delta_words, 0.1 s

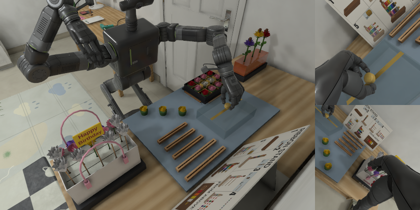R -274 369 706, 0 100 0, 70 0 -72, 96, tips 15 -12 123, 21 106 124, 4 106 125, -13 107 122, -28 104 102. L 283 624 663, 0 100 0, -43 0 90, 17, tips 16 -24 124, 15 -69 126, 7 -43 75, -10 -40 66, -22 -39 59. Base. Camera 723, -4 67 74, 100 6 0

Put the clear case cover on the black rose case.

R right 0t500500500i500500500r500500500 L down 2 away 1 close 6t499496500i500506500m500499500r499500500l500500500 B500500500
